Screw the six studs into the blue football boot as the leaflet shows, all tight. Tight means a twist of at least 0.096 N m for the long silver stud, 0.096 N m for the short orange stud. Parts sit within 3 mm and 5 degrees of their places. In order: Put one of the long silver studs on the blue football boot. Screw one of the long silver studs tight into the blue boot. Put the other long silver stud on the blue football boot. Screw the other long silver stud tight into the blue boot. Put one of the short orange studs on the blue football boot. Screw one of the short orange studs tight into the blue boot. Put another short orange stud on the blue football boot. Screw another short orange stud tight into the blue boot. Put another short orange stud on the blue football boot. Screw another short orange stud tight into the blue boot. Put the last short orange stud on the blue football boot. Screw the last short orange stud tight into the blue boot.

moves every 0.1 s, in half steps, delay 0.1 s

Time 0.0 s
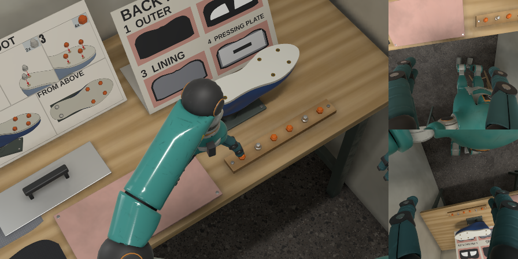C558 R596754392500600500406500465126t500425646i512574647m488574647e658733413 L497776403500600500594500535126t500575645i512426647m488426647e462745342

hold
R500494500 L500494500e495508509
R501480498e501480496 L501478498e490514520
R501464496502500501500e502464492 L501462498e490506526
R501452496e501454490 L501450498502500501500e497490522
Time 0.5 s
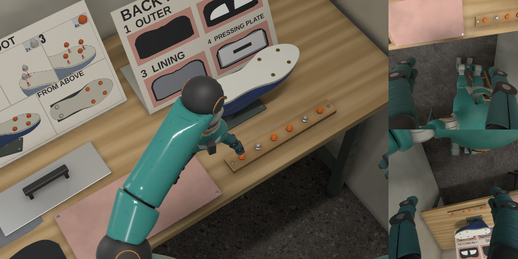C558 R596752392500600500406500465126t500425646i512574647m488574647e658731412 L497774402500600500594500535126t500575645i512426647m488426647e462746344

R501444498e500452487 L501444498e505468510
R500450500e499454489 L501450498e506458500
R500458500e502458494 L500458500e505458497
R499464502e503462497 L499464502e504462499
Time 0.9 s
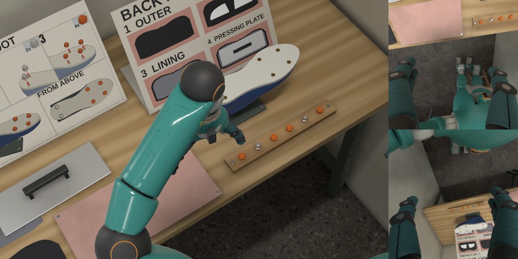C558 R596740391500600501406500465126t500425646i512574647m488574647e658721410 L497761402500600501594500535126t500575645i512426647m488426647e462741346

R499474504e505466497 L499476504498500499500e503466499
R499490504498500499500e506480502 L499494504e500482500
R499500504
L499504502
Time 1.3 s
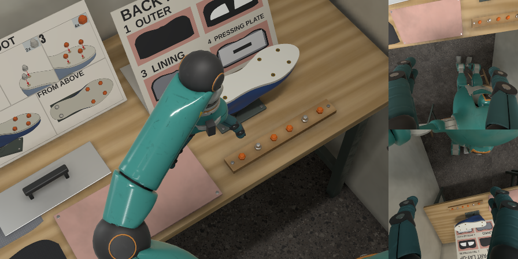C558 R596735392500600500406500465126t500425646i512574647m488574647e659714409 L497758403500600500594500535126t500575645i512426647m488426647e462734346

hold
hold
hold
B502503502
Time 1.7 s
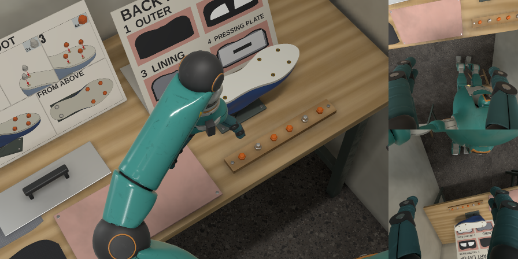C558 R596736392500600500406500465126t500425646i512574647m488574647e659714410 L497758403500600500594500535126t500575645i512426647m488426647e462734346

B507509506
B513516511
B517522516
B521528519
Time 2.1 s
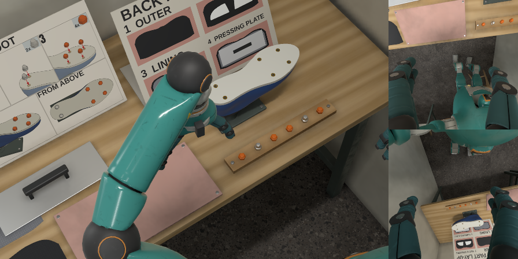C558 R589735394500600500407500463126t500425646i512574647m488574647e653714412 L490757402500600500593500537126t500575645i512426647m488426647e457734345

B524532521
B526534523
L498500499 B526534524
B525533523
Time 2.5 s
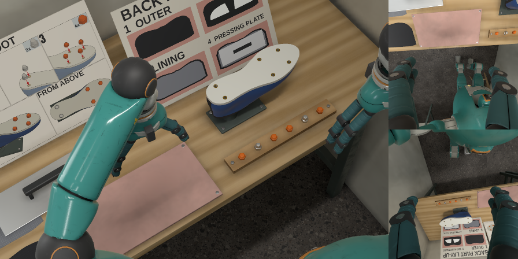C558 R566735398500600500410500457126t500425646i512574647m488574647e631714421 L467758400500600500590500544126t500575645i512426647m488426647e440734342

B523531522
B521528520
B518523516
B513517512
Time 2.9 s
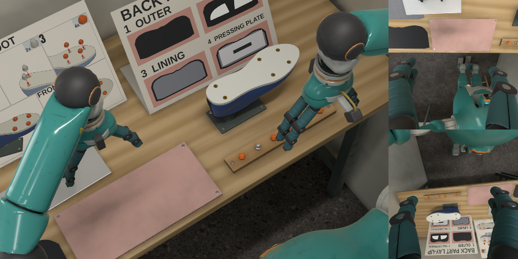C558 R545735401500600500413500451126t500425646i512574647m488574647e607714428 L446758397501600500587499549126t500575645i512426647m488426647e422734336

B508510507
hold
hold
hold
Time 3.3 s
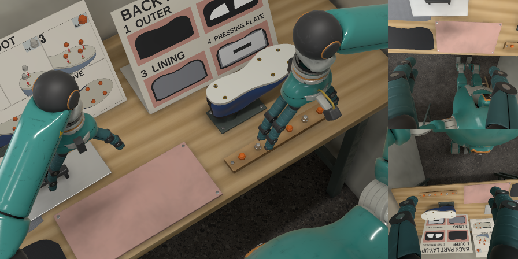C558 R539735402500600500414500449126t500425646i512574647m488574647e598714430 L440758395501600500586499551126t500575645i512426647m488426647e415734334

hold
hold
hold
hold
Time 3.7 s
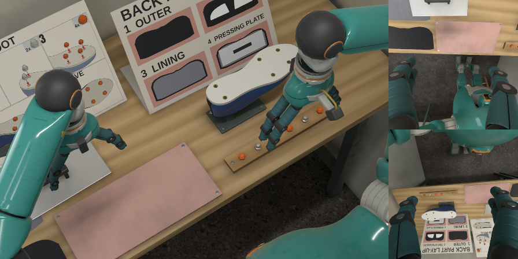C558 R540735402500600500414500449126t500425646i512574647m488574647e599714430 L440758396500600500586500551126t500575645i512426647m488426647e415734334

hold
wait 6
R499506504500498500500t500505500i500495500m500495500
R499516510500494500500t500512500i500488500m500488500
R495530522500490500500t500511500i500489500m500489500
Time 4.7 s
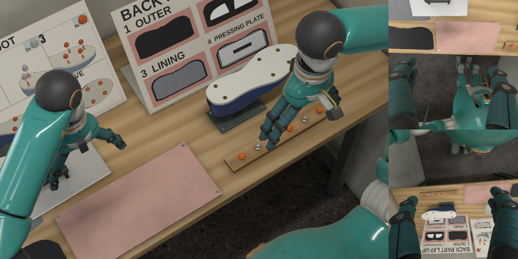C558 R539736402500600500414500449126t500426646i512572647m488572647e599715430 L440758395500600500586500551126t500575645i512426647m488426647e415734334

R493542529500486500500t500509499i500490499m500490499
R493552537500482500500t500507499i500490499m500490499
R491558541500478500500t500506500i500489500m500489500
R491562543500478500500t500506500i500488500m500488500
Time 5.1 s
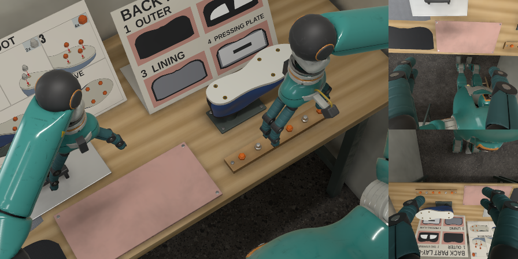C558 R538745408500600500420500440100t500440645i512557647m488557647e600720435 L440758396500600500586500551126t500575645i512426647m488426647e415734334

R491562543500478500500t500507500i500487496m500487496e515534519
R493562544500478500500t500508500i500488492m500488492
R493562544500478500500t500508500i500486485m500486485
R491562543502478501500t500509497i500488488m500488488
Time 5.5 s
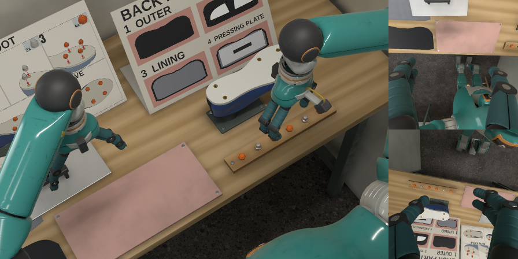C558 R536758418500600500431500427075t500448645i512541643m488541643e603728440 L440758396500600500586500551126t500575645i512426647m488426647e415734334

R490562545502478501500t500509494i500490493m500490493
R491562543500478500500t500509490i500490498m500490498
R491562543500478500500t500513487i500494499m500494499e509530513
R491562543500478500500t500511490i500494499m500494499e509528511
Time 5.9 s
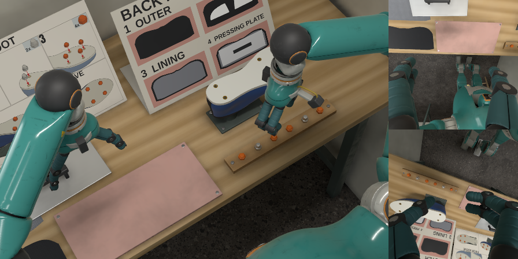C558 R534772427500600500444500417049t500460639i512526631m488526631e604736444 L440758396500600500586500551126t500575645i512426647m488426647e415734334

R491562543502478501500t500508495i500495500m500495500
R491564543502478501500t500506498
R491564541499478502500t500505500
R493566537500478500500t500508500
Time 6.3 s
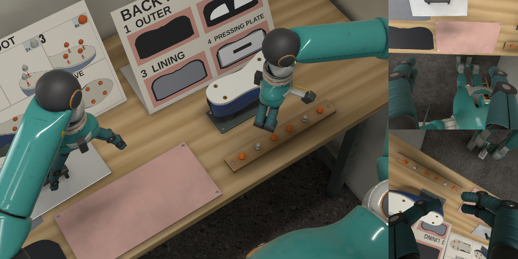C558 R532786437500600500459500409030t500473630i512520631m488520631e605743447 L440758396500600500586500551126t500575645i512426647m488426647e415734334

R492568531502478501500t500505499i500498499m500498499
R494570525502478501500t500503500i500499500m500499500e502524507
R496572520500478500500t500502499i500497499m500497499
R496574513500478500500t500505498i500495498m500495498
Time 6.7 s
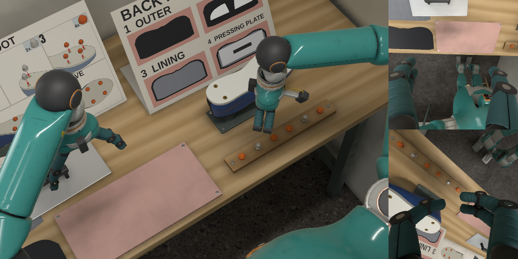C558 R531801444500600500475500403022t500479629i512518630m488518630e605750449 L440757396500600500586500551126t500575645i512426647m488426647e415734334

R497578510500478500500t500501500i500501500m500501500
R498574506501478503500
R497572503501478503500
R497564503500482500500
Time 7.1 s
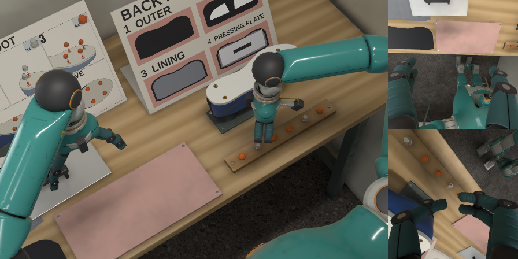C558 R530818446500600500492500400019t500481629i512517630m488517630e605757451 L440758396500600500586500551126t500575645i512426647m488426647e415734334

R497550501500486500500
R499532502500490500500
R499518502
R500508500500498500500
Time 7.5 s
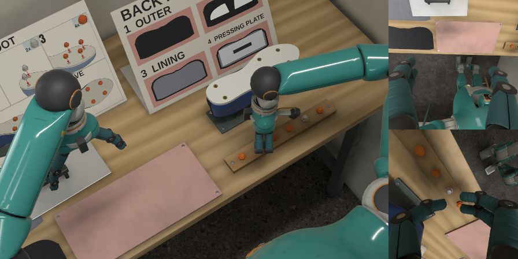C558 R530829447500600500504500400020t500481629i512518630m488518630e604763452 L440758396500600500586500551126t500575645i512426647m488426647e415734334

hold
R500500500
hold
R499504502
R498528506e499506502
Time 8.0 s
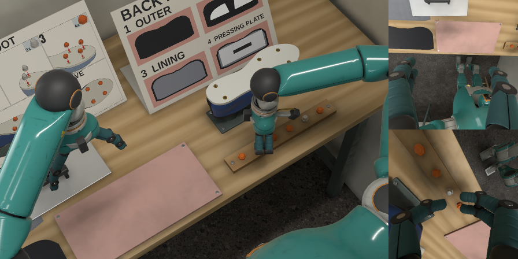C558 R530830447500600500505500400020t500481629i512518630m488518630e604763452 L440758396500600500586500551126t500575645i512426647m488426647e415734334

R497550510e491514503
R496548511
R497534510502502501500
R499526504
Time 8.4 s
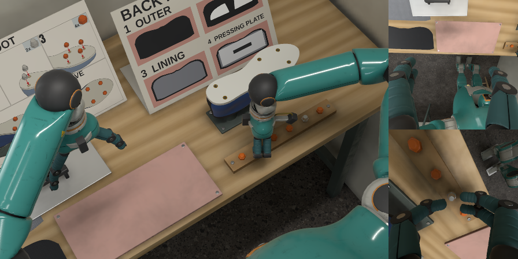C558 R529838449500600499504499400020t500481629i512518630m488518630e603766453 L440757396500600500586500551126t500575645i512426647m488426647e415734334

R497518501
R500514500
R500508500
R500504500
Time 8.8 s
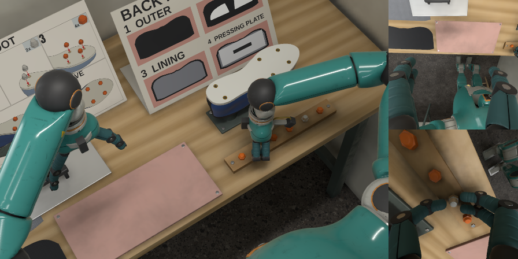C558 R529843449500600500504500400020t500481629i512518630m488518630e602768453 L440758396500600500586500551126t500575645i512426647m488426647e415734334

hold
hold
hold
Rt500505500i500495500m500495500
hold
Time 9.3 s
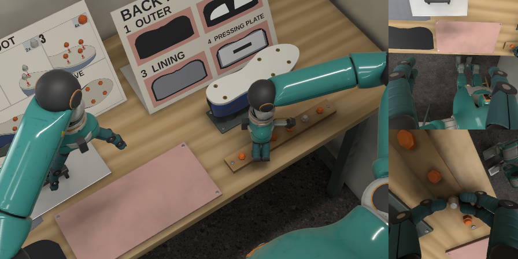C558 R529843449500600500504500400020t500481629i512518630m488518630e602769453 L440758396500600500586500551126t500575645i512426647m488426647e415734334

Ri500495500m500495500
Rt500503500i500495500m500495500
Rt500503500i500495500m500495500
Rt500503500i500495500m500495500
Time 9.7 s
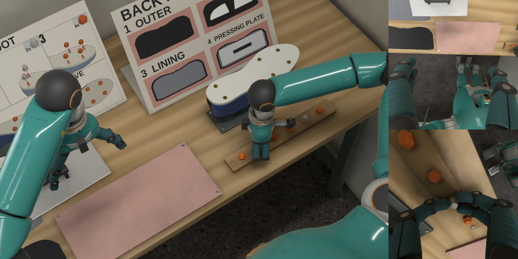C558 R529843449500600500504500400009t500486629i512512630m488512631e602769453 L440758396500600500586500551126t500575645i512426647m488426647e415734334

Rt500498500i500495500m500499500
Ri500494500
Ri500494499m500501499
Rt500503499i500499498m500498499
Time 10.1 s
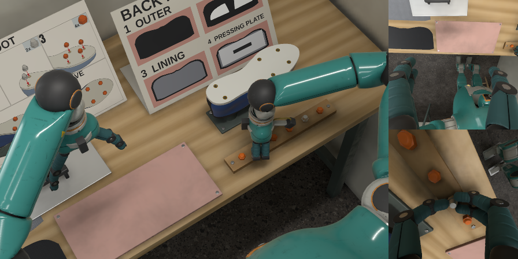C558 R529843449500600500504500400008t500484630i512509632m488510631e602769453 L440758395500600500586500551126t500575645i512426647m488426647e415734334

Rt500504499i500499498
hold
Rm500497499
hold
R500498500
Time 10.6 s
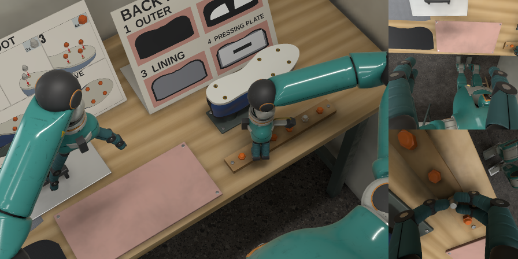C558 R529843449500600500504500400007t500485630i512509631m488511631e602769453 L440758396500600500586500551126t500575645i512426647m488426647e415734334

R500494500
R500486500
R500480500
R501472498
